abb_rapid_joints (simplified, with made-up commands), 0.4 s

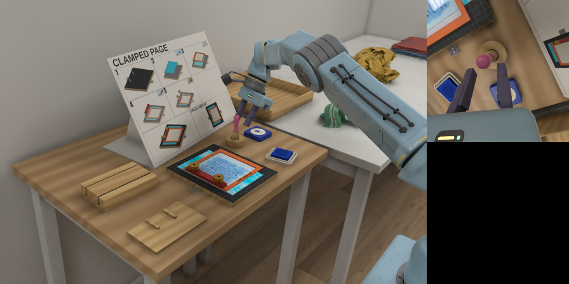R joints 18 68 -30 47 23 101 27, 701 -243 880, 12 44 -89, 97 -25 0, 34. Torso joints 494. Camera 44 682 1383, 56 -69 -46, -76 -65 5
MoveAbsJ [17.6,68.3,-30.4,46.6,23.0,101.4,27.1], v10, fine, tool0;
g_MoveTo 34.3;
Set_torso [494.5];

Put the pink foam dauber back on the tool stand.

MoveAbsJ [15.8,58.9,-32.9,57.4,20.5,103.8,22.4], v200, fine, tool0;
